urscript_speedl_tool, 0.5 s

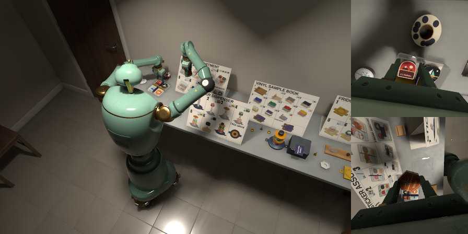R 10 1122 1290, -1 100 1, -42 1 -91, 51. L -240 1415 1561, -1 100 2, 79 2 -62, 48. Base. Camera 1455, -6 78 62, 100 7 0

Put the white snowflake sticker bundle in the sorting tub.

speedl(in_tool([0.000, 0.000, 0.000, 0.00, 0.00, 0.00]), a=5) # right
rq_move(158) # right
speedl(in_tool([-0.046, -0.066, -0.077, -0.01, 0.01, -0.88]), a=5) # left
rq_move(75) # left
set_base([0.000, 0.000, 0.000])
